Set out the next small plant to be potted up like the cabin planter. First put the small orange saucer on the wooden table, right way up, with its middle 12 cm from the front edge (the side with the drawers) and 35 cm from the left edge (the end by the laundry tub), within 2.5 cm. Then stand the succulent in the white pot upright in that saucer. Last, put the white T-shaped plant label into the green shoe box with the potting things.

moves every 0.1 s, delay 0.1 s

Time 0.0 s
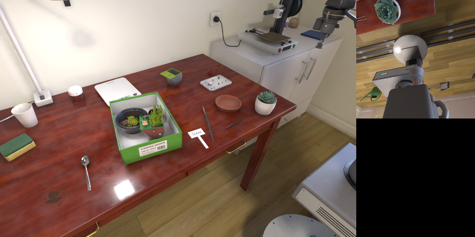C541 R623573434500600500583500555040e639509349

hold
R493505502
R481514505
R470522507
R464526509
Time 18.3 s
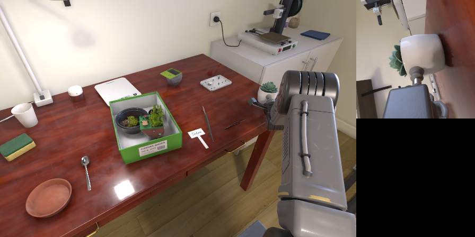C541 R602633448520509598498600491000e567564346

R500469503507500498500
R500470501506500499500e495486496
R501475500504500499500
R500485500
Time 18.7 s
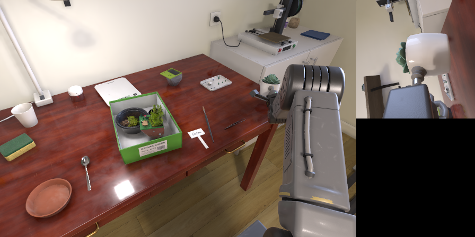C541 R602623449520502598499600498000e566560345

hold
hold
hold
R491496495501498500500
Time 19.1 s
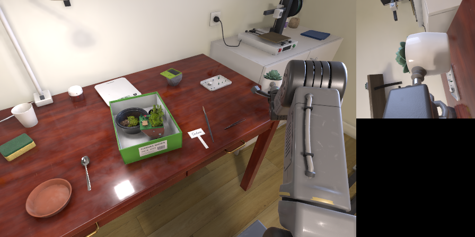C541 R602619449520501598500600499000e565558344

R482492489501496500500
R473489485501495500500
R467488482501495500500
R461485479501494499500
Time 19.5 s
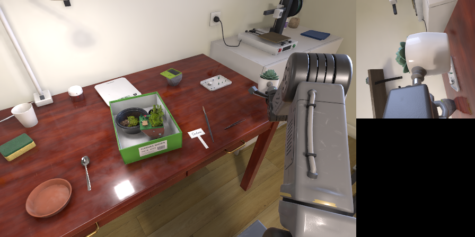C541 R594616444515501599500600500000e562549341

R458483477501493499500
R456483476501492500500
R456483475501492500500
R455483475501492500500
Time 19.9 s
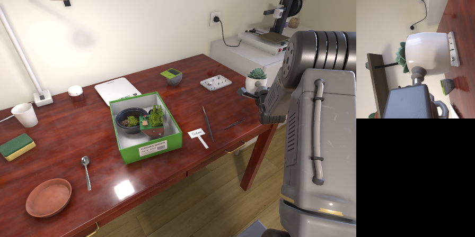C541 R575609433504500600500600500000e556537333

R455483476501492500500
R455484476501492500500
R455485475501492500500e483481481
R455486475501492500500
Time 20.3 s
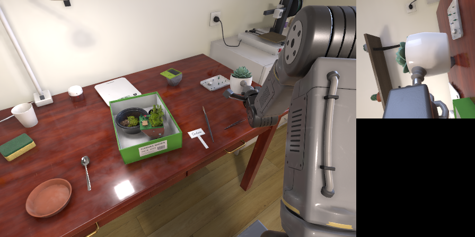C541 R556602422493500600500600500000e549528325

R455486475501492500500
R455488475501492500500
R454489475501492500500
R453490475501492500500
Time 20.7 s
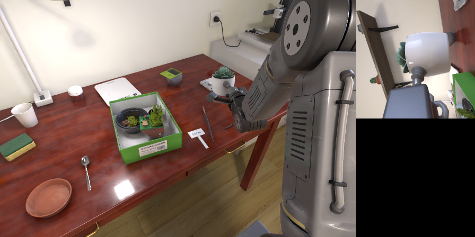C541 R536597410481500598500600500000e544521316

R454490474501492500500
R455492474501492500500
R454494474501492500500
R454496475500492500500
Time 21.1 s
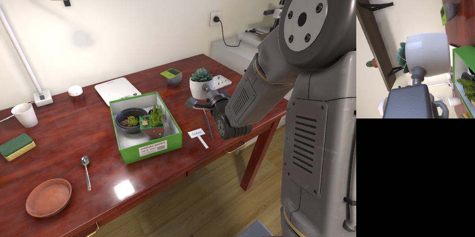C541 R516593399469500595500600500000e539517308

R454497475500492500500
R454499474501492500500
R454500473501492500500
R454501473501493500500
